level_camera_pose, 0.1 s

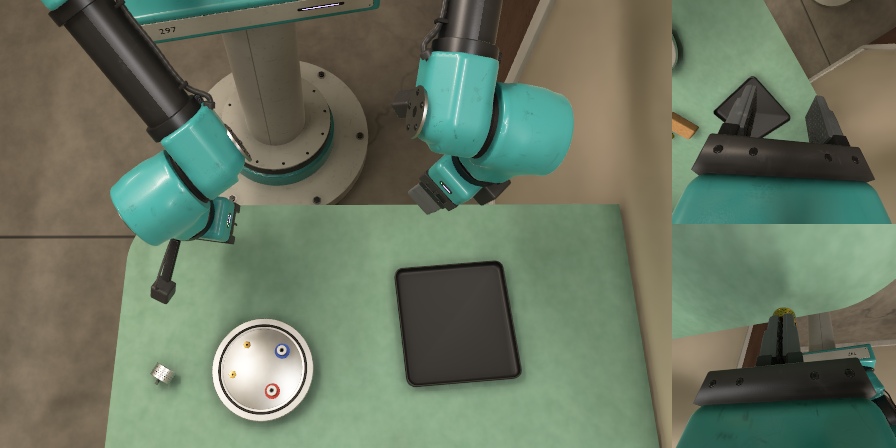R -172 841 308, 15 97 19, -98 12 18, 4. L 129 739 331, -25 96 14, 70 8 71, 62. Camera 1769, -1 94 35, 100 1 0
R457710327515597519402512518004 L532685333475596514570508571062

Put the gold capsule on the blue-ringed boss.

R458714332537586534408531522000 L525687329462591518550504587062
